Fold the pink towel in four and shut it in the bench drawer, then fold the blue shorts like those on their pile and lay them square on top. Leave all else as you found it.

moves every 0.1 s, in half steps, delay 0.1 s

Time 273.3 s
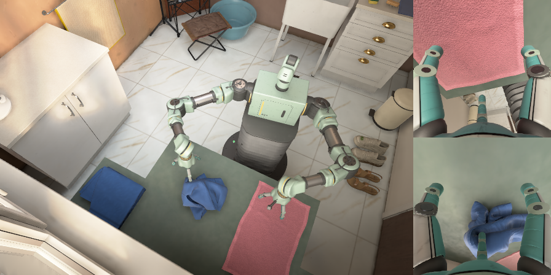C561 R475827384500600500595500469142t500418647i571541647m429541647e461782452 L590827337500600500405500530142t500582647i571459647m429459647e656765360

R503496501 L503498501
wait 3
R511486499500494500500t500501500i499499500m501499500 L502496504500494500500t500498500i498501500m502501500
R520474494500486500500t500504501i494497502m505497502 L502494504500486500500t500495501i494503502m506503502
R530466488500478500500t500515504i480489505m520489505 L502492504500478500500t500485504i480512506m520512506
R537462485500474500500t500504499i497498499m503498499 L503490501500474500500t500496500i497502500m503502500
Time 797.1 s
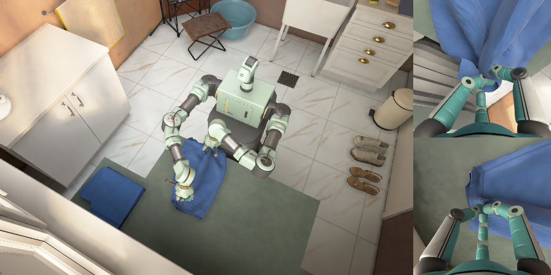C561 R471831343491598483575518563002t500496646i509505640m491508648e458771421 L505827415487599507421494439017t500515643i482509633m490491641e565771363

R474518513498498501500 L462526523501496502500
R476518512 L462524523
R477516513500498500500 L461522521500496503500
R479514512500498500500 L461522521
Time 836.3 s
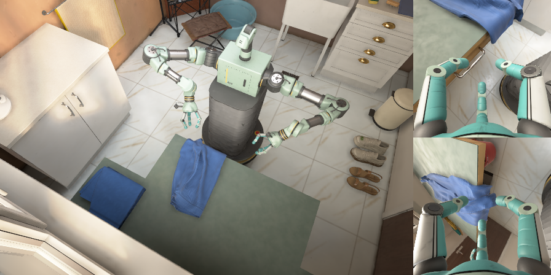C561 R477833456503576435572543554058t500463647i532518647m468518647e422763534 L575829415425565484451462578057t500536646i532482647m469482646e681787455

R485492523495462522500e486518553
R486492521495460522500e488518551
R486492521495460522500e489516550
R486494521495460522500e491516549
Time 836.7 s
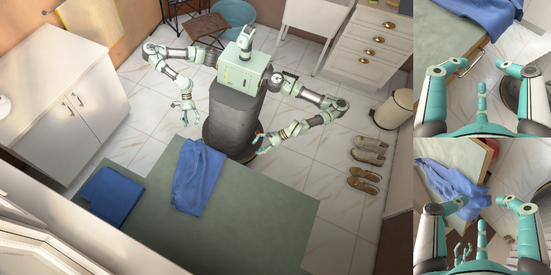C561 R475832460509575435551553568058t500463647i532519647m468518647e419767544 L574829415425565484451462578057t500536646i532482647m469482646e681787455

R485496520495460522500e494516546
R487496519495460522500t500501500i499500500m501500500
R487496516495460522500
R487496513495460522500e498504533
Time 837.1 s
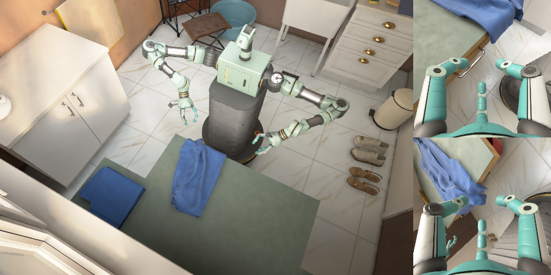C561 R473831463514575435528560575058t500464647i532519647m468519647e418769552 L574829415425565484451462578057t500536646i532482647m469482646e681787455

R489496512495460522500e499508527
R489498509493462523500e498510523
R492498509490464526500e496512521
R491500508487466529500e497520518
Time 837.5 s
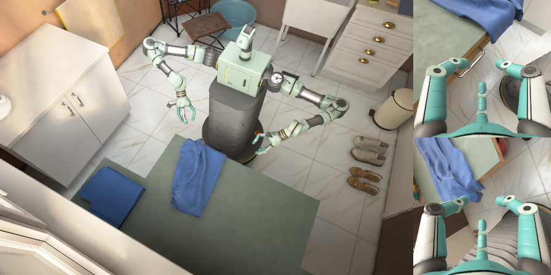C561 R471831465519575437504564577057t500464647i531519647m469519647e418770556 L574829415425565484451462578057t500536646i532482647m469482646e681787455

R492502506486466530500
R492504506484466528500
R492504506486466527500
R492506506486468527500
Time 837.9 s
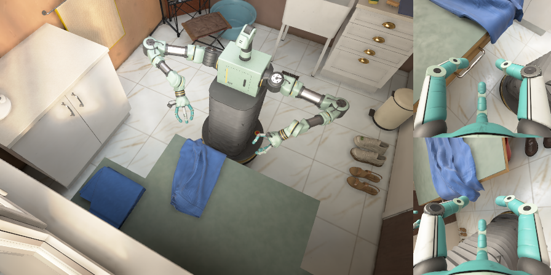C561 R470831465519573435482568571057t500464647i531519647m469519647e418772559 L574829415425565484451462578057t500536646i532482647m469482646e681787455

R492506506484468528500e500520516
R492508506484468528500e500524516
R494510505486468527500
R494510505486470527500
